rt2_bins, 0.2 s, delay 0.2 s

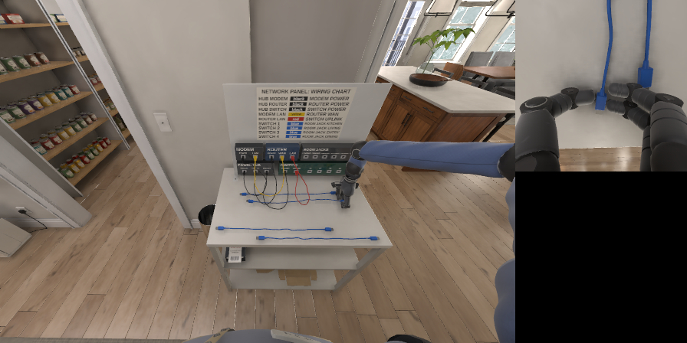R 763 -493 3, -2 -7 -100, 99 -14 -1, 18, tips 0 -21 159, 15 20 160, -15 20 160. Base. Head 0 42. Camera 141 -9 811, 74 0 -67, 0 -100 -1

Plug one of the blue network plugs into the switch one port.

0 128 128 128 128 128 128 241 128 128 128 128 127 128 128 128 128 128 128 128 128 128
